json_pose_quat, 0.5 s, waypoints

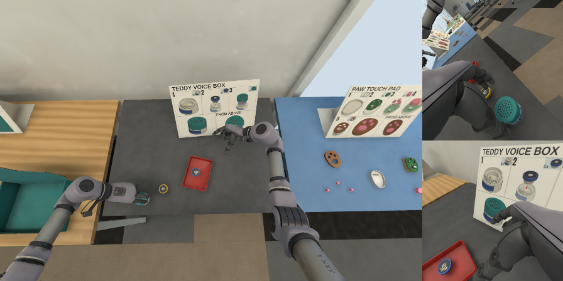R 510 -19 159, -40 51 -76, 87 48 -13, 65, tips 15 -8 124, 25 100 126, 5 43 74, -11 40 66, -27 38 59. L 236 346 104, 0 0 -100, -2 100 0, 88, tips 15 5 125, 25 -98 126, 5 -98 126, -11 -40 66, -27 -38 59. Base. Camera 216 4 933, 36 3 -93, 8 -100 0
{"right": {"position": [0.510, -0.019, 0.159], "rotation": [0.325, -0.497, -0.795, -0.120], "gripper": 0.065, "thumb": [0.015, -0.008, 0.124], "index": [0.025, 0.100, 0.126], "middle": [0.005, 0.043, 0.074], "ring": [-0.011, 0.040, 0.066], "little": [-0.027, 0.038, 0.059]}, "left": {"position": [0.236, 0.346, 0.104], "rotation": [0.000, -0.012, 1.000, 0.002], "gripper": 0.088, "thumb": [0.015, 0.005, 0.125], "index": [0.025, -0.098, 0.126], "middle": [0.005, -0.098, 0.126], "ring": [-0.011, -0.040, 0.066], "little": [-0.027, -0.038, 0.059]}, "base": [0.000, 0.000, 0.000]}

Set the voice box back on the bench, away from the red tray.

{"right": {"position": [0.500, -0.042, 0.178], "rotation": [0.326, -0.496, -0.795, -0.120], "gripper": 0.064, "index": [0.026, 0.100, 0.126], "middle": [0.005, 0.044, 0.073]}, "left": {"position": [0.221, 0.370, 0.173], "rotation": [-0.001, -0.012, 1.000, 0.000], "gripper": 0.093, "thumb": [0.015, 0.008, 0.125], "index": [0.026, -0.100, 0.126], "middle": [0.005, -0.101, 0.126], "ring": [-0.011, -0.041, 0.065], "little": [-0.027, -0.038, 0.060]}}
